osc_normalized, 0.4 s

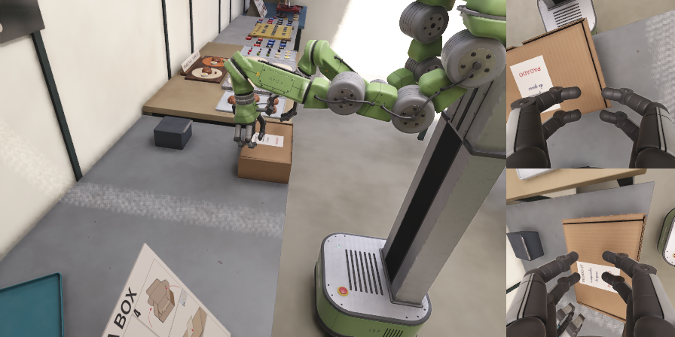R 518 -94 158, 42 3 -90, -91 3 -42, 34, tips 19 -25 147, 18 25 147, -18 25 147, -18 -25 146. L 581 94 130, -22 -1 -98, 30 95 -8, 26, tips 18 21 130, 18 -21 130, -18 -21 130, -18 21 131. Base. Camera 490 1027 697, 7 -81 -58, -99 -14 7

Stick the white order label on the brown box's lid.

[0.142, -0.595, 0.060, 0.122, 0.125, -0.084, 0.45, 0.000, 0.000, 0.000, 0.000, 0.000, 0.000, 0.000, 0.000, 0.000, 0.000, 0.000, 0.000, -0.075, -0.328, -0.073, 0.028, -0.232, 0.202, 0.59, 0.000, 0.000, 0.000, 0.000, 0.000, 0.000, 0.000, 0.000, 0.000, 0.000, 0.000, 0.000, 0.000, 0.000, 0.000]
